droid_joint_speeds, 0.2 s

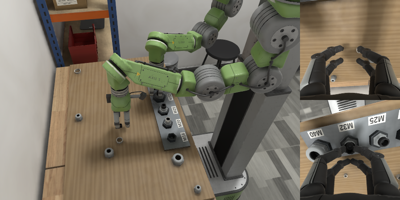R joints -31 -34 72 74 120 147 72, 367 -25 66, 0 0 -100, 18 98 0, 14, tips 18 -15 146, 18 15 145, -18 7 143, -18 -6 143. L joints -8 -5 69 46 55 -142 -33, 529 133 97, 0 0 -100, 11 99 0, 35, tips 18 25 146, 18 -26 146, -18 -25 146, -18 26 146. Torso joints 769. Base. Camera 547 740 832, -14 -68 -72, -98 19 1

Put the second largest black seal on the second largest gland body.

[0.01, -0.02, 0.03, -0.01, -0.02, 0.02, -0.03, 0.87, 0.000, -0.022, 0.003, 0.000, 0.023, 0.003, 0.000, 0.019, 0.004, 0.000, -0.016, 0.002, 0.00, 0.00, 0.00, 0.00, 0.00, 0.00, 0.00, 0.72, 0.000, 0.000, 0.000, 0.000, 0.000, 0.000, 0.000, 0.000, 0.000, 0.000, 0.000, 0.000, 0.000, 0.000, 0.000, 0.00]
